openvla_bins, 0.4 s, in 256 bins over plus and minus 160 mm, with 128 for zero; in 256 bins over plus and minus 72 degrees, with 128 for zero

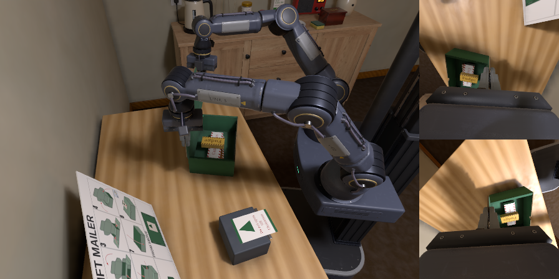R -32 -224 1053, -2 80 59, 96 19 -22, 2. L -75 7 805, 1 65 76, -100 3 -2, 2. Base. Camera 758, -1 -73 -68

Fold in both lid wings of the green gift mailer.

145 135 120 128 162 159 1 147 124 132 128 94 97 0 128 128 128
